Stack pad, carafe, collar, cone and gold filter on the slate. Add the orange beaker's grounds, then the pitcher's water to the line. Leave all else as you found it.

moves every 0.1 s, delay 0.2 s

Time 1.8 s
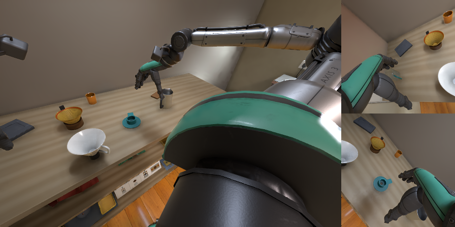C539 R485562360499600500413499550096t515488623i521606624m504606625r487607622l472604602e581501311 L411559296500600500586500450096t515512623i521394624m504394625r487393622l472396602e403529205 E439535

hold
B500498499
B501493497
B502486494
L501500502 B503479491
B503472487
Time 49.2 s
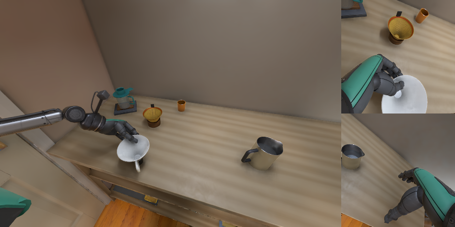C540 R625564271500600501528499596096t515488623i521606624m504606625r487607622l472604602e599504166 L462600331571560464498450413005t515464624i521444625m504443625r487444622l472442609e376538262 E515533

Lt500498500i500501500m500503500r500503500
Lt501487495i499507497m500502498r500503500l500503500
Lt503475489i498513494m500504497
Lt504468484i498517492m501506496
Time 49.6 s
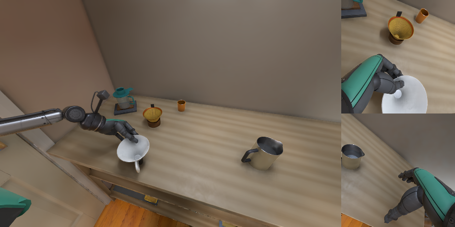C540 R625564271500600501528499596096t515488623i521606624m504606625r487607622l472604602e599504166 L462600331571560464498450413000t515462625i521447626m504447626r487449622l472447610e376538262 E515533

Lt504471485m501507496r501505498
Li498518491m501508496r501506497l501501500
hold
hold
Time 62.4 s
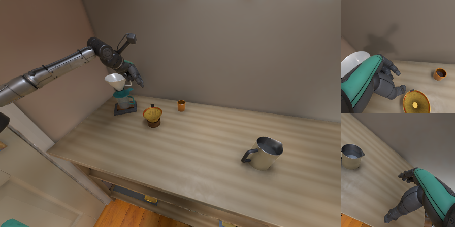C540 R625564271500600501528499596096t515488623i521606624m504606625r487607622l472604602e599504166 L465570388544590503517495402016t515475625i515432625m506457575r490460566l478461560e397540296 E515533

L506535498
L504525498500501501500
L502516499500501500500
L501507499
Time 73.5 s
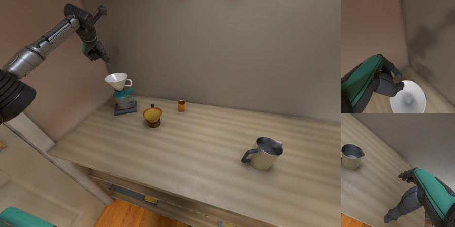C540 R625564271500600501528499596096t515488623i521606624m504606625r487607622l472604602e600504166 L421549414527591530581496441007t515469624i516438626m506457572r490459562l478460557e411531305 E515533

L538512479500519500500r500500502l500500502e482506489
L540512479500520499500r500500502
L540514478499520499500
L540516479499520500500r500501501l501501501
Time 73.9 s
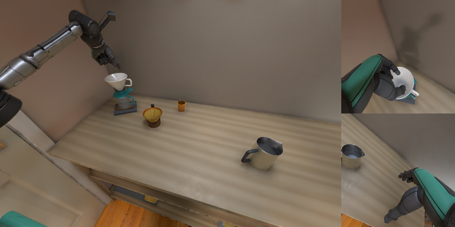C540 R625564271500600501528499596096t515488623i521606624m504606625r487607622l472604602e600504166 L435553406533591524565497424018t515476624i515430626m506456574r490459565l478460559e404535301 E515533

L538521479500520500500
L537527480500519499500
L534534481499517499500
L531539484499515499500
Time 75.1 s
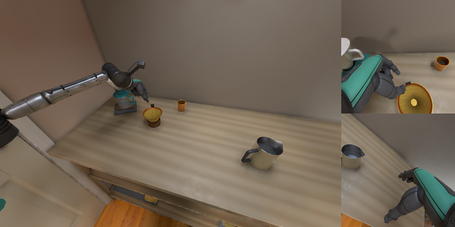C540 R625564271500600501528499596096t515488623i521606624m504606625r487607622l472604602e599504166 L468588386541591501512496401017t515475625i515430626m506456574r490460566l479461560e397547295 E515533

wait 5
L499499500
hold
hold
hold
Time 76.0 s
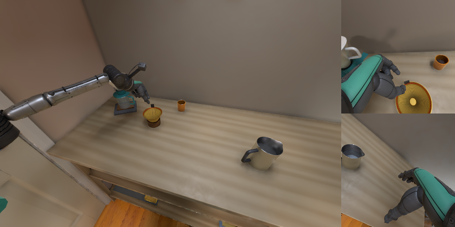C540 R625564271500600501528499596096t515488623i521606624m504606625r487607622l472604602e599504166 L469590386541591501512496401017t515475625i515430626m506456574r490460566l479461560e397547295 E515533

L501502500
L503506501t500499500i499501500
L505511501t500495499i500503500r500500499l500500499
L506514501t500499500i500501500r500499500
L506516500r500499500
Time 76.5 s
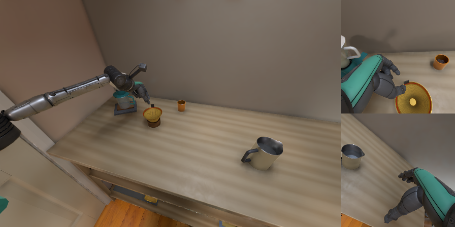C540 R625564271500600501528499596096t515488623i521606624m504606625r487607622l472604602e599504166 L470591386541591501512496401016t515474625i515430626m506456574r490460566l479461560e398548296 E515533

L507515500t500498500i500502500r500500501
L506511500t500495500i500504500l500500501
L504508500i500504500
Li500504500
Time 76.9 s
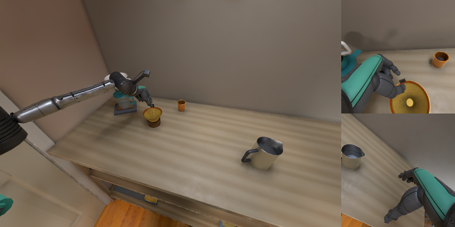C540 R625564271500600501528499596096t515488623i521606624m504606625r487607622l472604602e599504166 L472597387541591501512496401013t515472625i515432626m506456574r490460566l479461559e399550297 E515533

Lt500496499i500504499r500500499l500500499
Lt500499500i500501500l501500500
Lt500496500i500503500
hold
Lt500496500i500504500
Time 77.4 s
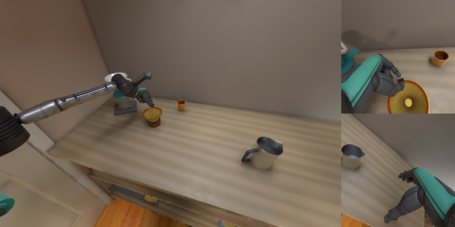C540 R625564271500600501528499596096t515488623i521606624m504606625r487607622l472604602e599504166 L473598387541591501512496401005t515466624i516437625m506456574r490460566l479461559e400551297 E515533

Lt500496500i501504500
Lt500496500i501504500
Lt500496500i501504500
Lt500496500i500504500
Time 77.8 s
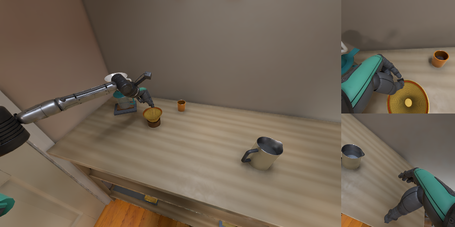C540 R625564271500600501528499596096t515488623i521606624m504606625r487607622l472604602e599504166 L473598387541591501512496401000t515462624i516441626m506456574r490460566l479461560e400551297 E515533

Li500505500
Lt500496499i500503499
Lt501492497i502507497m500500498r500500498l500500498
Lt501490496i502509496m500500497r500500497l500500497
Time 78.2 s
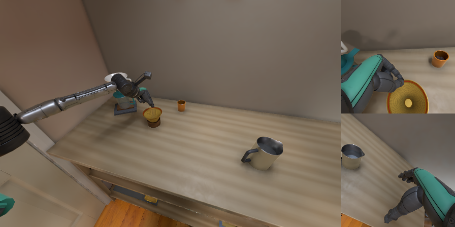C540 R625564271500600501528499596096t515488623i521606624m504606625r487607622l472604602e599504166 L473598387541591501512496401000t515459625i516444626m506456574r490460566l479461560e400551297 E515533

Li501506497m500500497r500500497l501500497
Lt501490496i500505497m500500497r500500497l501500497
Li500504497m500500497r500500497
Lm500500497r500500497l500500498
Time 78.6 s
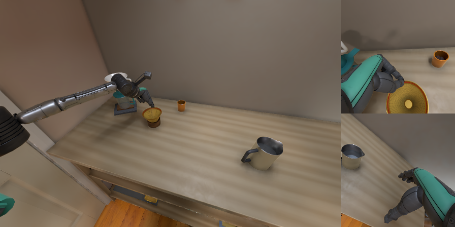C540 R625564271500600501528499596096t515488623i521606624m504606625r487607622l472604602e599504166 L473598387541591501512496401000t515461625i517448626m506456571r490460563l479461557e400551297 E515533

Lt501489497m500500497r500500497l500500498
L500496500
L500492500t501492498i501508497m500500497r499499497l500499498
L500484500
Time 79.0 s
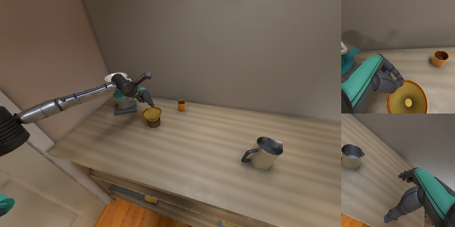C540 R625564271500600501528499596096t515488623i521606624m504606625r487607622l472604602e599504166 L473598387541591501512496401000t515458624i516445625m507456567r491460560l479461554e400551297 E515533

L499478500i502509497m500500497e499490501
L495470502500499500500m500499498r500499499l500499499
L491464505500497500500
L485460508500494500500
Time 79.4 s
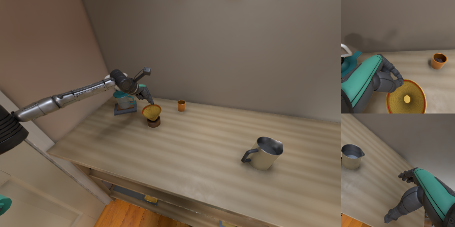C540 R625564271500600501528499596096t515488623i521606624m504606625r487607622l472604602e599504166 L473593387541591501512496401000t514458624i516444625m507456564r490459557l479460552e400549297 E515533

L480458511500492500500r500498499l500499499
L473457514500489500500
L468457516500487501500
L465457517500486501500
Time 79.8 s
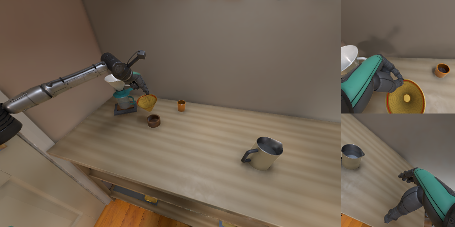C540 R625564271500600501528499596096t515488623i521606624m504606625r487607622l472604602e599504166 L467578390541591504519496402000t514458624i517445625m507455563r490458556l478459551e399544297 E515533

L465457518500486500500
L464457519500485500500e507482505
L464458519500485500500
L463461520500484501500
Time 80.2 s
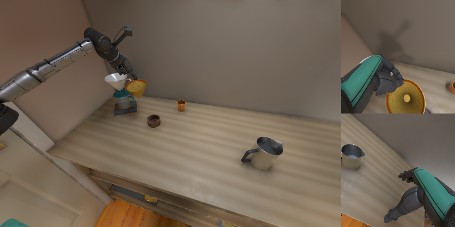C540 R625564271500600501528499596096t515488623i521606624m504606625r487607622l472604602e599504166 L454561397539591512537496407000t514458624i517445625m507455563r490457556l478458551e400539299 E515533

L461466520500484501500t503492497
L459472521501483501500
L458479522501482500500
L461490521500483500500
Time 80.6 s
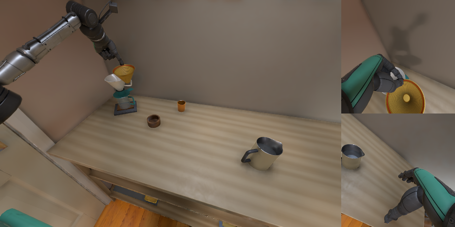C540 R625564271500600501528499596096t515488623i521606624m504606625r487607622l472604602e600504166 L439545406536591519556495417000t515458624i517445625m507455563r490457556l478458551e406532302 E515533

L465499518500486501500
L473507514501489501500
L481512510501492501500
L490515506501495501500
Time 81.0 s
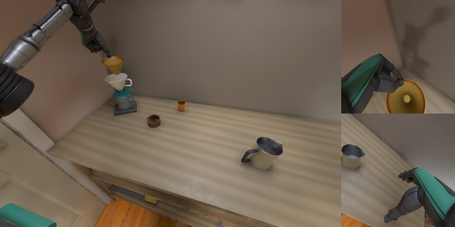C540 R625564271500600501528499596096t515488623i521606624m504606625r487607622l472604602e600504166 L423540414531591526573495432000t515458624i517445625m507455563r490457556l478458551e413528306 E515533

L496515503
L498511500
L500507500500500500500
hold
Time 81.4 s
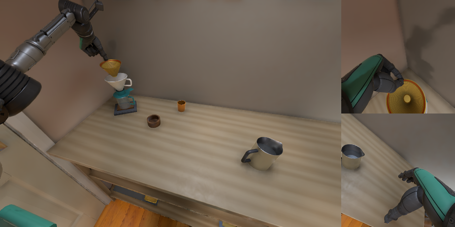C540 R625564271500600501528499596096t515488623i521606624m504606625r487607622l472604602e600504166 L417546417528591530578496438000t515458624i517445625m507455563r490457556l478458551e415529307 E515533

hold
hold
L500501500499500499500
L500504500498500499500
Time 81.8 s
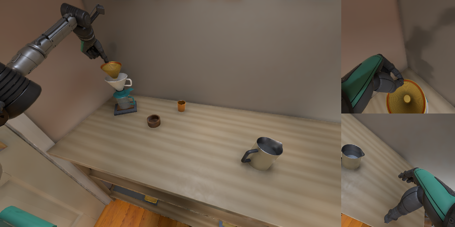C540 R625564271500600501528499596096t515488623i521606624m504606625r487607622l472604602e600504166 L417547417528591530578496438000t515458624i517445625m507455563r490457556l478458551e414530307 E515533

L501507500497500498500
L502510501495500497500
L501512501494500497500
L502512501494500497500
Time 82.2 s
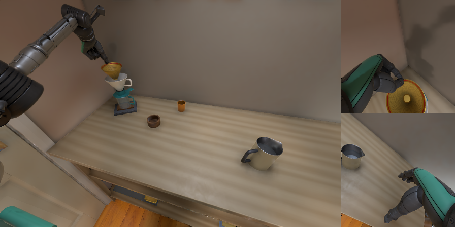C540 R625564271500600501528499596096t515488623i521606624m504606625r487607622l472604602e600504166 L418549417529592527578493438000t515458624i517445625m507455563r490457556l478458551e415530307 E515533

L501513500496499497500
L501514500497499498500
L500515500498500499500
L500515500
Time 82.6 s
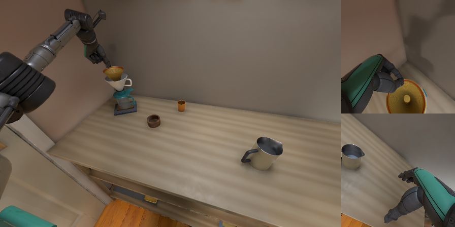C540 R625564271500600501528499596096t515488623i521606624m504606625r487607622l472604602e600504166 L419554417533592520578485439000t515458624i517445625m507455563r490457556l478458551e421529309 E515533

L500515500
L500514500
L500511500
L500507499t502494498i500506498
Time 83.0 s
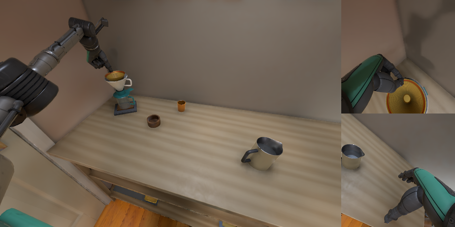C540 R625564271500600501528499596096t515488623i521606624m504606625r487607622l472604602e600504166 L419561417534592519578483439000t515458624i517445625m507455563r490457556l478458551e421532310 E515533

L500503499t501498499i500502499
Lt500501500i500499500
Lt500501500i500499500
Lt500502500i500498500
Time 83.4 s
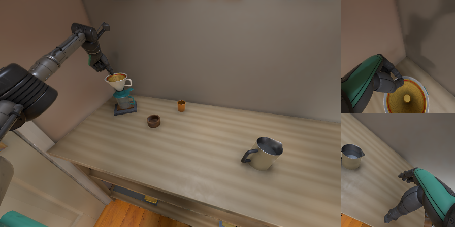C540 R625564271500600501528499596096t515488623i521606624m504606625r487607622l472604602e600504166 L419564417534592519578484439000t515459624i516444625m507455563r490457556l478458551e419534309 E515533

Lt500502500i500498500
Lt500507500i499494500m500500502r500501501l500501501
Lt500511500i499491500m500499504r500501502
Li499493500m500500505r500502506l500501504
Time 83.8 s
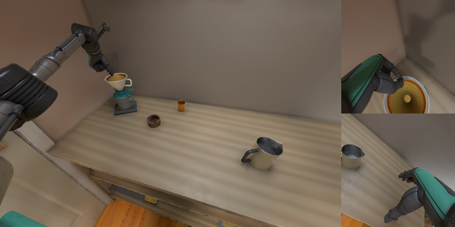C540 R625564271500600501528499596096t515488623i521606624m504606625r487607622l472604602e600504166 L419564417534592519578484439000t515462624i517442625m507455563r490457556l478458551e419534309 E515533

Lt500506500m500502507r500501504
Ll501501506
Lm500501504r500502503
Lr500502503l501501504
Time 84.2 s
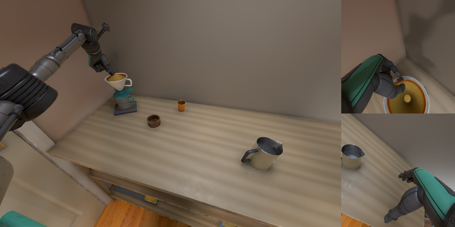C540 R625564271500600501528499596096t515488623i521606624m504606625r487607622l472604602e600504166 L419564417534592519578484439012t515472624i516434625m507456570r490459561l478460555e419534309 E515533

Lm499500502r500501503
hold
Lm500500501r500499501
Lr500499501
Lr500499501
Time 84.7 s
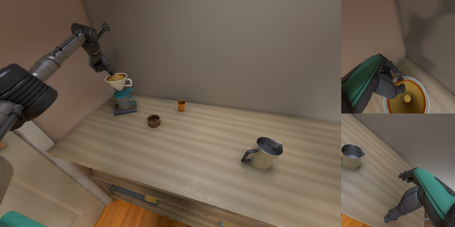C540 R625564271500600501528499596096t515488623i521606624m504606625r487607622l472604602e600504166 L419564417534592519578484439012t515473624i516434625m506457574r490460565l479461559e419534309 E515533

L499498500t500502500i499498500
L499496500
L498492498
L497487497e497492498
L499482495501501499500t500505500i500495500
L505479494502501499500t500511500i500490500
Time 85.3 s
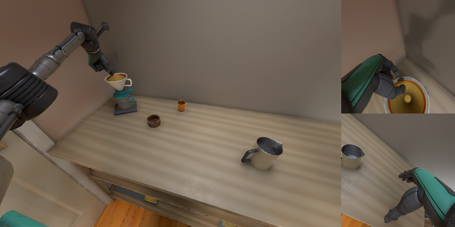C540 R625564271500600501528499596096t515488623i521606624m504606625r487607622l472604602e600504166 L418563417534592519578483439015t515474624i515432625m507457574r490460566l479461559e419534309 E515533

L514479493504502497500t500515500i500485500
L525481492505503496500t500517500i500483500
L535486491506505495500t500515500i500486500
L545492490508506494500
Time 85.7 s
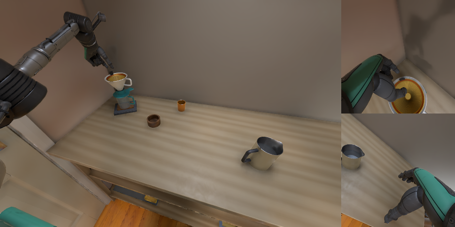C540 R625564271500600501528499596096t515488623i521606624m504606625r487607622l472604602e599504166 L420554415536591521577484438030t515484624i515422626m506457574r490460566l479461559e415531307 E515533

L550498489509506493500e483510491
L553504489509507493500e485510490
L553508489509507493500
L552512489509507492500
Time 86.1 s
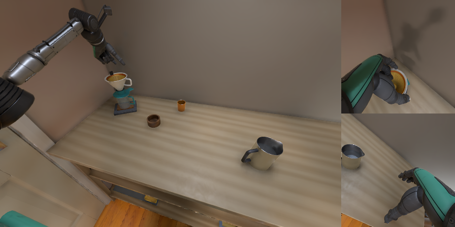C540 R625564271500600501528499596096t515488623i521606624m504606625r487607622l472604602e599504166 L437550411544585528571485431052t515499624i515408626m506457574r490460566l479461559e408535304 E515533

L551515490509506492500
L549520490509506493500
L547525491508506494500
L543531491507506494500e500514499
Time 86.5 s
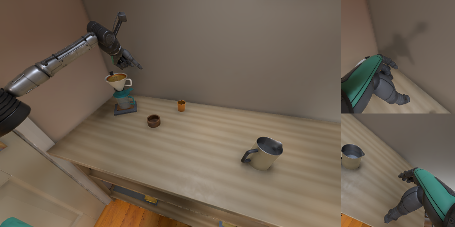C540 R625564271500600501528499596096t515488623i521606624m504606625r487607622l472604602e600504166 L459555407555576534563488423052t515499624i515408626m506457574r490460566l479461559e405540302 E515533

L540536492507505494500
L538540492507505495500
L537542492507505495500
L535543493506504495500
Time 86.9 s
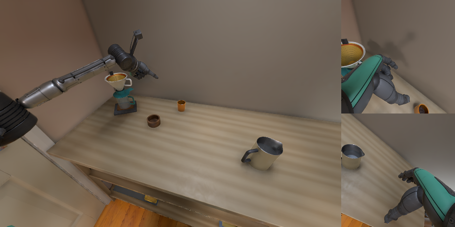C540 R625564271500600501528499596096t515488623i521606624m504606625r487607622l472604602e599504166 L477566403564568537556492418052t515499624i515408626m506457574r490460566l479461559e405546302 E515533

L534543493506504495500
L533542493506504496500e514523502
L529538494506503496500e514521502
L525532495505503496500
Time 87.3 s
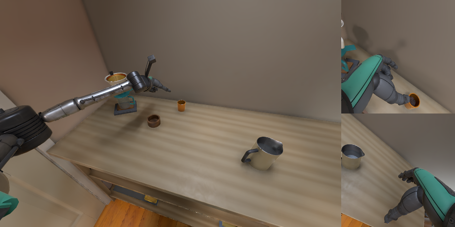C540 R625564271500600501528499596096t515488623i521606624m504606625r487607622l472604602e599504166 L492583400570560538551496414052t515499624i515408626m506457574r490460566l479461559e409556302 E515533

L519524496503502497500
L512516497502501498500
L507508498
L503503499501501500500
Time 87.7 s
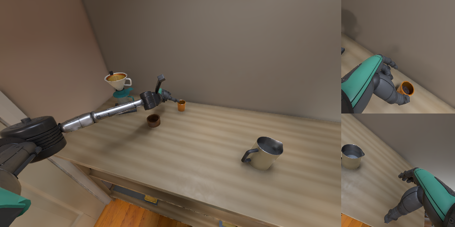C540 R625564271500600501528499596096t515488623i521606624m504606625r487607622l472604602e599504166 L502596398575554539547499412052t515499624i515408626m506457574r490460566l479461559e414563302 E515533

hold
L499500500
hold
hold
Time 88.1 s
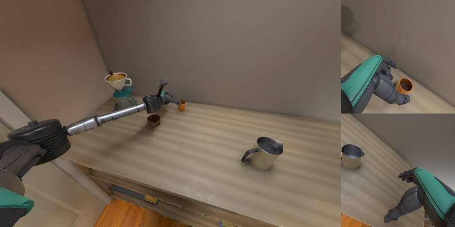C540 R625564271500600501528499596096t515488623i521606624m504606625r487607622l472604602e599504166 L504599398576553539546500411052t515499624i515408626m506457574r490460566l479461559e415565302 E515533

Lt500501500i501498500m500500504r500500501
Lt500505500i503493500m499497520r499501514l500501504
Lt500510500i505492500m498477542r498490540l501499526
Lt501511499i505490499m498445544r496456553l497477546
Li503493499m499448528r498440539l491443539
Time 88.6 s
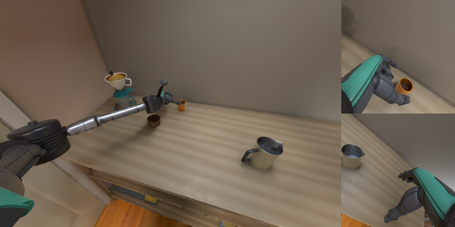C540 R625564271500600501528499596096t515488623i521606624m504606625r487607622l472604602e599504166 L504599398576553539546500411058t514503624i517403626m506456588r490462575l479462563e415565302 E515533

Lm500466507r499451514l492438514
Lm500484500r501473499l496464497
Lr500488498l500485494
Lm500495500l501494497
